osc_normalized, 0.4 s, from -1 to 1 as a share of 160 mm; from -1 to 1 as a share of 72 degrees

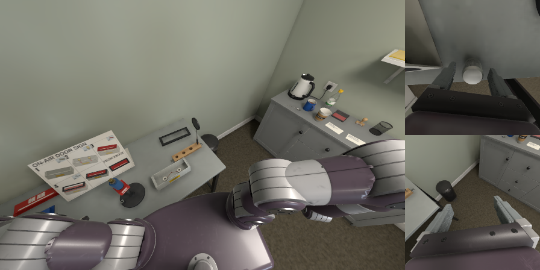R 143 -461 312, 67 -38 -64, -41 -91 10, 94. L 152 477 38, 0 0 -100, 8 -100 0, 74. Base. Camera 12 -19 926, 59 -16 -79, -27 -96 0

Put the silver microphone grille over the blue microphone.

[0.000, 0.000, 0.000, 0.000, 0.000, 0.000, -1.00, 0.003, 0.002, -0.001, 0.000, 0.000, 0.000, 0.62, 0.000, 0.000, 0.000]
